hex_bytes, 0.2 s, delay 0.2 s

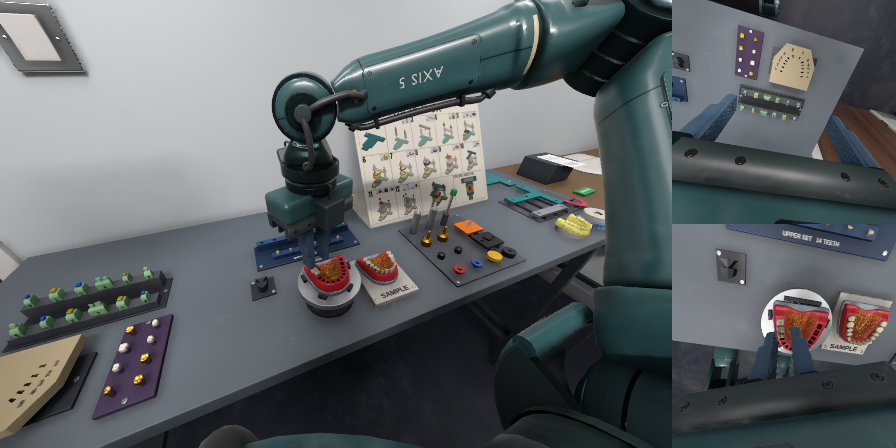R -32 242 261, 0 100 0, 72 0 70, 17. L -384 89 131, 0 100 0, -92 0 -39, 110. Base. Head -23 35. Camera 346, 0 57 82, 100 0 0

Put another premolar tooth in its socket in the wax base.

9989B48957FA8053E7D74800800800800800800000800800800800800
